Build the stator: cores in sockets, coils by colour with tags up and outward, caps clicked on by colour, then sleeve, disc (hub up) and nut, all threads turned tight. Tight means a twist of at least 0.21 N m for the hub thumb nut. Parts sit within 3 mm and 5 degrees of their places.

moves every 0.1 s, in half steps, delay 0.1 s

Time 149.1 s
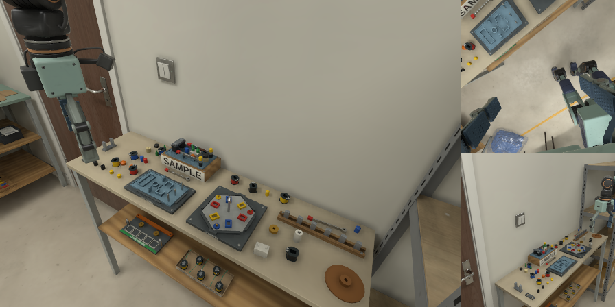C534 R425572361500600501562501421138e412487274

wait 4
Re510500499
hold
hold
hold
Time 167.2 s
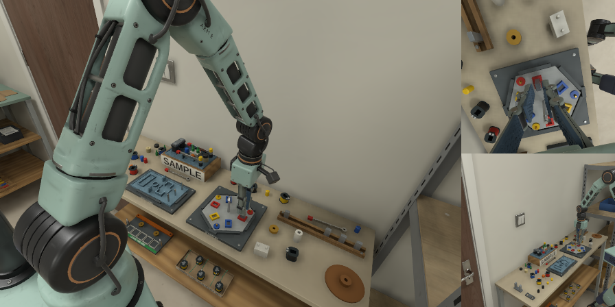C534 R518636382500600500450500413018e476500345

R529470494
R556490487500500500504
R589500480
R615502473
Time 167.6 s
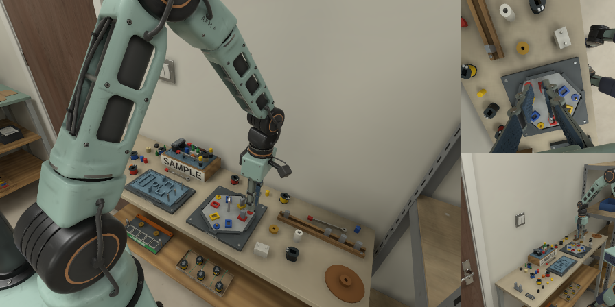C534 R527631380500600500450500413022e476499341

R629502469e575534498
R633502469
R635500467
R635500469
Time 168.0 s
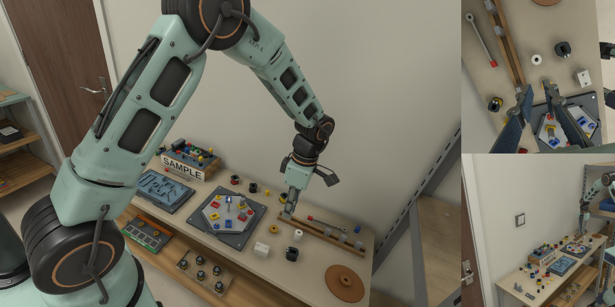C534 R555631373500600500450500413022e491506342

R633502469
R631504469
R612516474
R587528481
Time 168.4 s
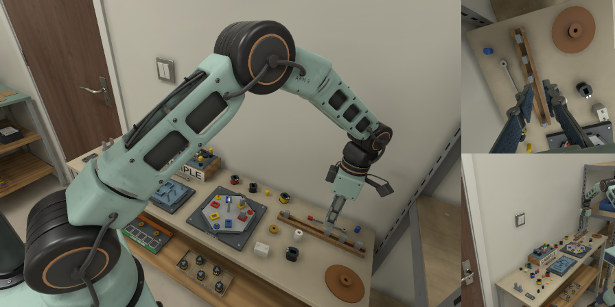C534 R584631367499600500450500413022e508519341

R552532491
R523528497
R506516501
hold
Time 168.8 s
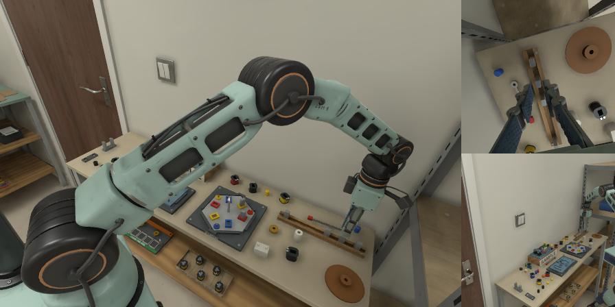C534 R593638364500600500450500413022e518531340

hold
hold
R500504500
R500512498
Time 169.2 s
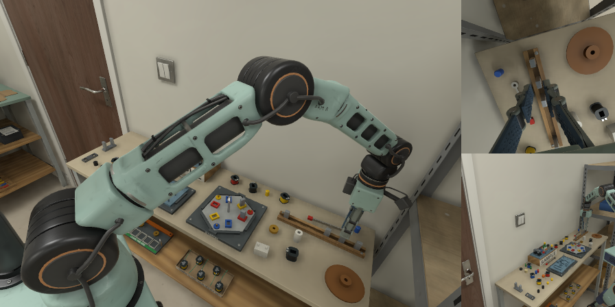C534 R593638364500600500450501413022e517531340

R500522498
R500528498
R500524498
R500516500
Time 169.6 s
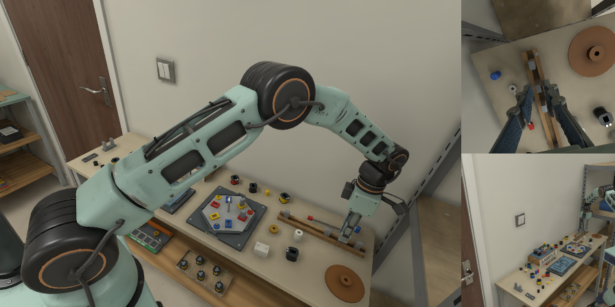C534 R593643364500600500450500413022e519533340

R500508500
hold
hold
R500500500500500500478
hold
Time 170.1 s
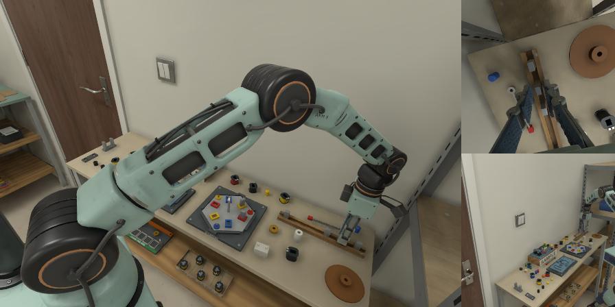C534 R593644364500600501450501413022e519534340

hold
hold
hold
hold
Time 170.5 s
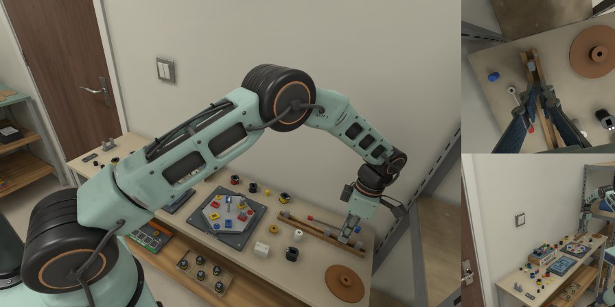C534 R593644364500600501450501413009e519534340

hold
hold
R500482500
R496462499500502500500
R484438502500506500500
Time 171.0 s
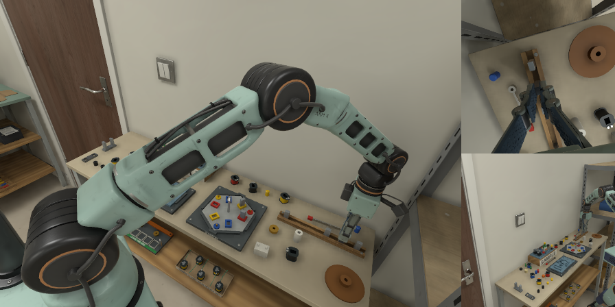C534 R593642364500600501450501413009e519533340

R463430505500514500500
R428446511500526500500
R395472514500536502500
R375490518500542502500
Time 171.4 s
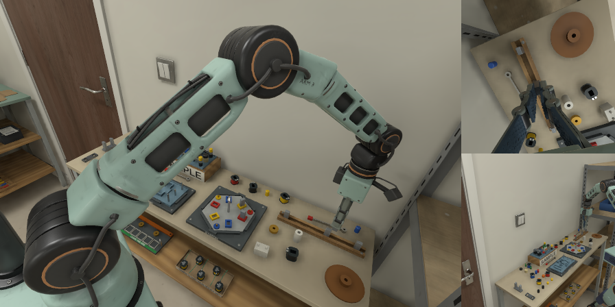C534 R582630366501600501438501422009e510521340

R369496517498546502500
R364500518498548502500
R364500518500548502500
R365500516500546502500
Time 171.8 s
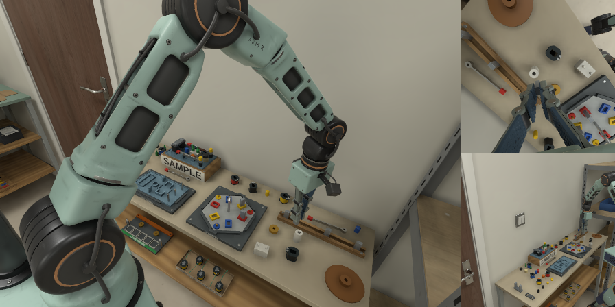C534 R553630370501600501415501448009e491506343

R365500516500546502500
R364500518500548502500
R368504519500546502500
R389518516500540502500
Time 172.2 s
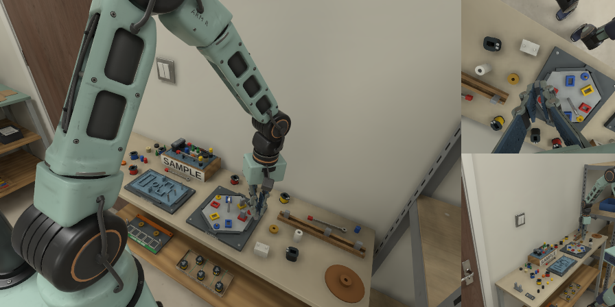C534 R524630373501600501402501480009e473497341

R414532511498532502500
R451536508500518502500
R477530503500508502500
R494516499
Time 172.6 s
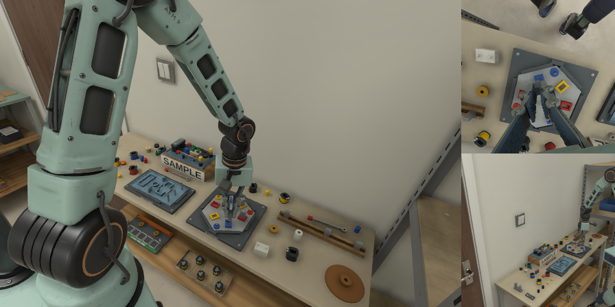C534 R507636376501600500400501500009e464496343

hold
hold
R500500500
R500504502502500500500
R502508502
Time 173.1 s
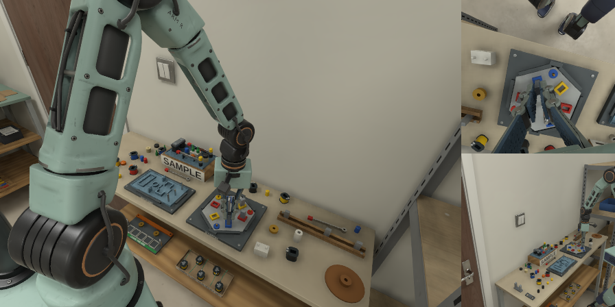C534 R507638376500600500400500500009e465497344

R502508500
R500508502
R498508502
R500508500
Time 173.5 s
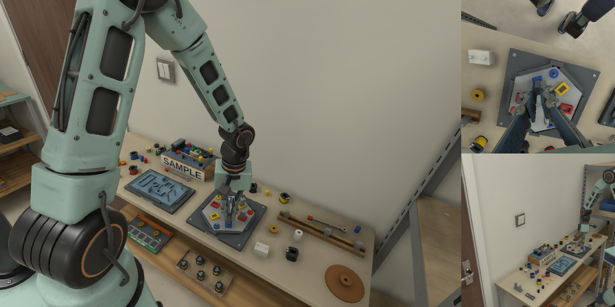C534 R507639376500600501400500500009e466498345

R500508500
R500508500
hold
R500502500500500500510
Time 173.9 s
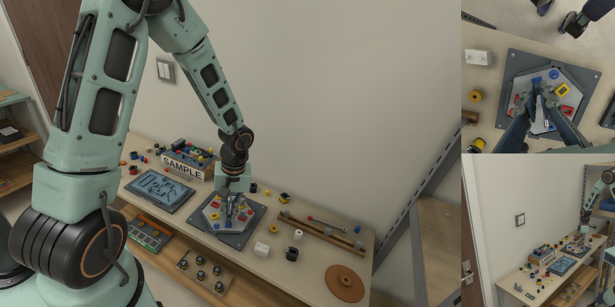C534 R507641376500600501400500500009e467498347

R500500500500500500509
hold
hold
hold
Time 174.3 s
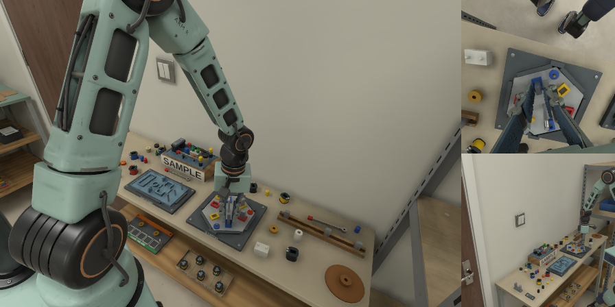C534 R507641376500600501400500500018e467499347

hold
hold
R500484500
R502466500
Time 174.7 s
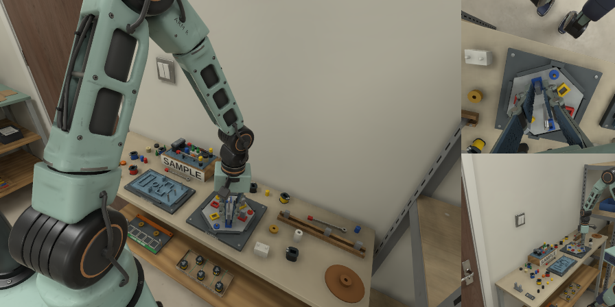C534 R507641376500600501400500500018e467499347

R510452499500498500500
R523454495500492500500
R554470491500484500500
R585490485500474500504
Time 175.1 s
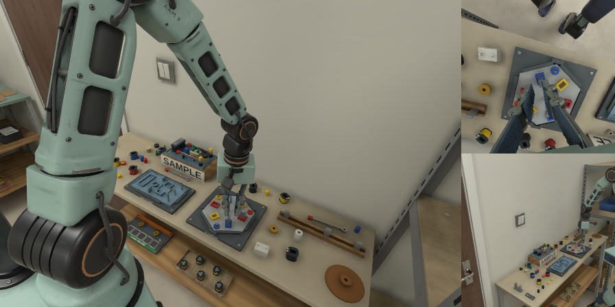C534 R510632376500600501400500498018e464495341

R614500481500464500500
R626502478500460500500
R630502477500458500500
R632502477500458500500
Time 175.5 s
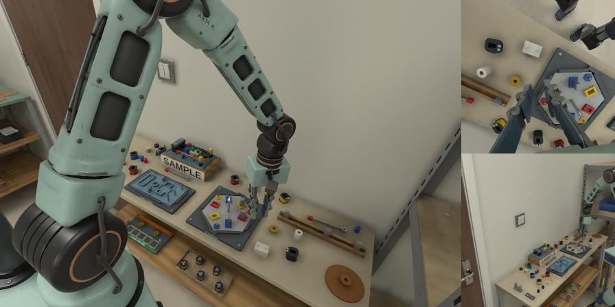C534 R532631372500600501404500473022e477499342

R634500475500458498500
R634500475500458498500
R634500477500458498500
R632502477500458498500
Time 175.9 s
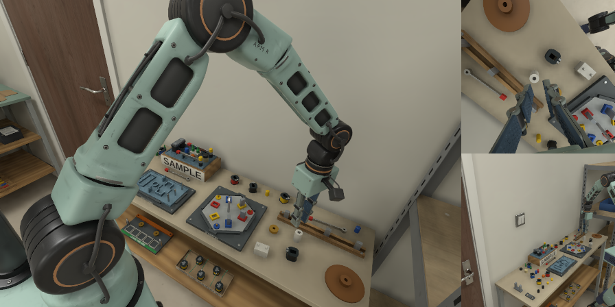C534 R562631366499600501417500444022e495509343

R634502477500458498500
R630504479502458498500
R609516482503466496500
R586528487501474496500
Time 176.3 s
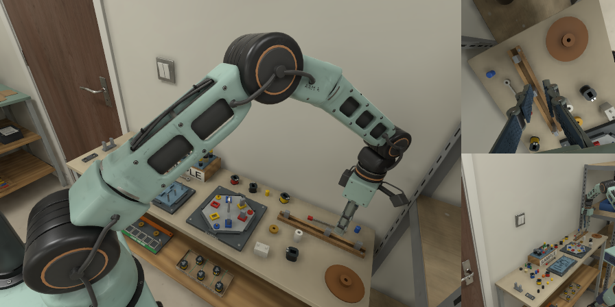C534 R587631362499600500435499424022e514525339

R551530495500484498500
R522526499500492498500
R506514501
hold
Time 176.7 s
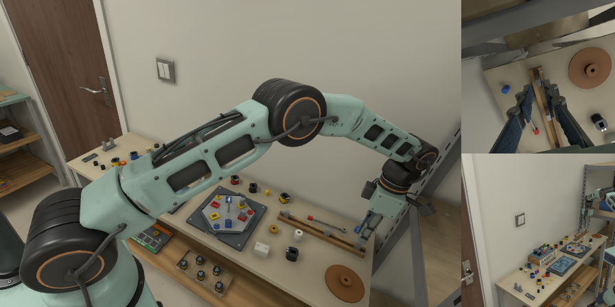C534 R603637359499600500450500414022e523538337

hold
hold
R500506498
R501512496
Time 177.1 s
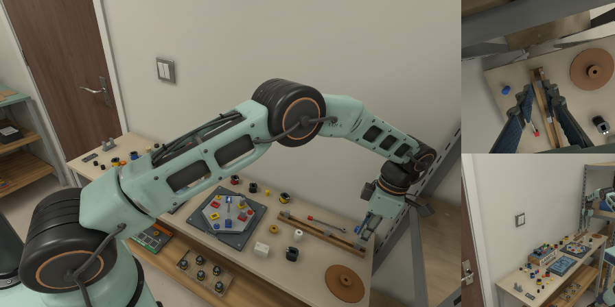C534 R603638359500600500450500414022e523538337

R501522496
R500528498
R500526500
R500516500
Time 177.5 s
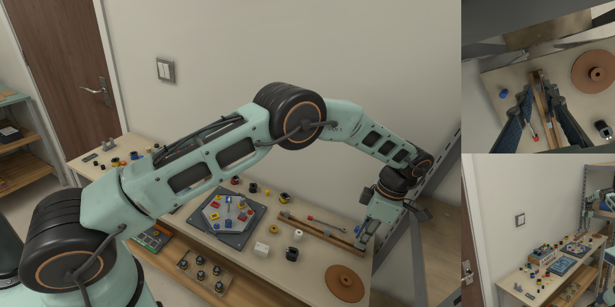C534 R603642358500600500450500414022e524540337

R500506500
hold
hold
R500500500500500500478
hold
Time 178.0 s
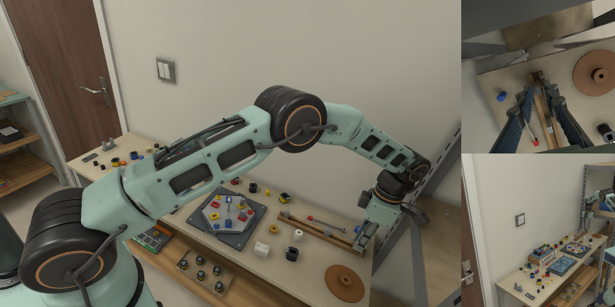C534 R603644358500600500450500414022e524541337

hold
hold
hold
hold
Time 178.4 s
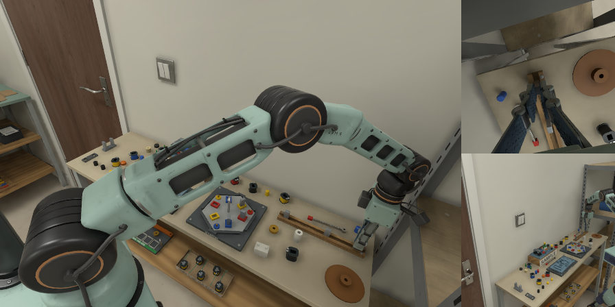C534 R603644358500600500450500414009e524541337

hold
hold
R500482500
R498462500
R492434503500498500500
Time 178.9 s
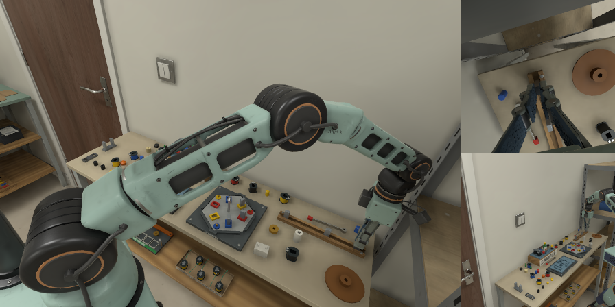C534 R603642358500600500450500414009e524540337

R477420505500494500500
R446430513500484500500
R411456518500474500500
R385480527500468500500
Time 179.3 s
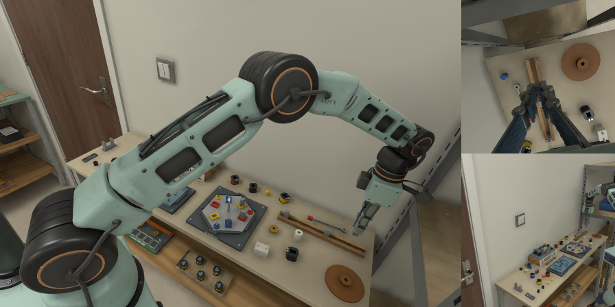C534 R594628360501600501457501410009e517528337

R371492529500464502500
R367500529500462502500
R365500529499462504500
R365500531497462504500
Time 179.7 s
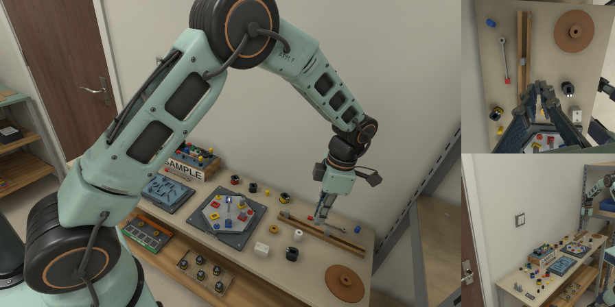C534 R567626367501600502483502401009e500510336

R367500531500464502500
R367500529500464502500
R367500529500462502500
R367500531500462502500
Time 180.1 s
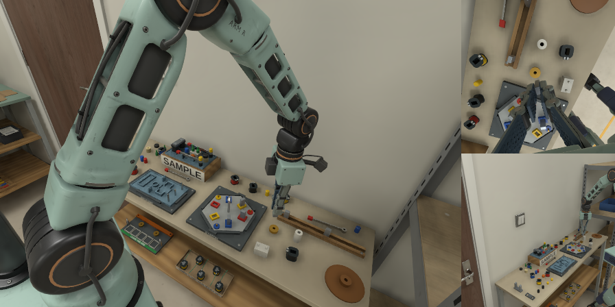C534 R541626372501600501507501400009e485499334

R367500531500462502500
R371504527500464502500
R378514526500466502500
R402534521500472502500
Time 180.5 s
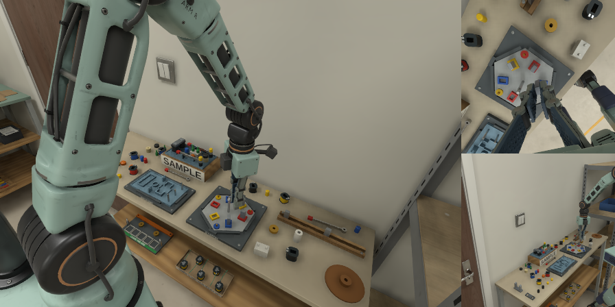C534 R512626379501600501535501406009e472493332

R431550515500480502500
R465548507
R489532505
R498514500
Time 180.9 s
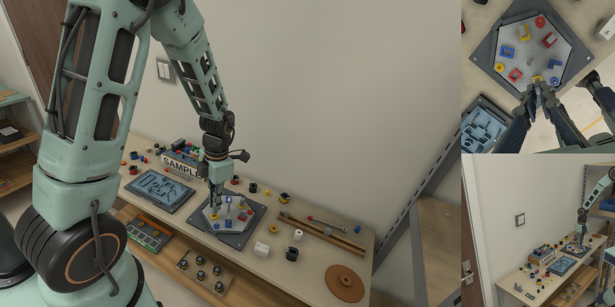C534 R496636382500600501549500413009e470495337

R500504500
R500500500500498500500
hold
R502500500500500500500
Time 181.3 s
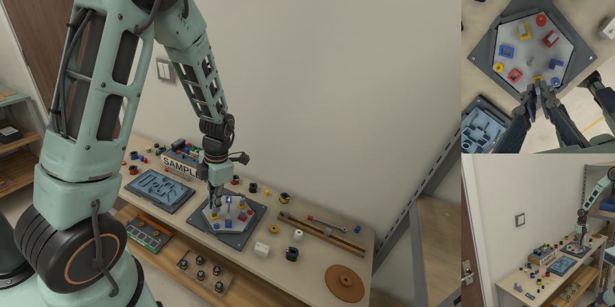C534 R496637382500600501550501413009e471495338

R500500500
R500504500
R500508500
R500510500
R500508500
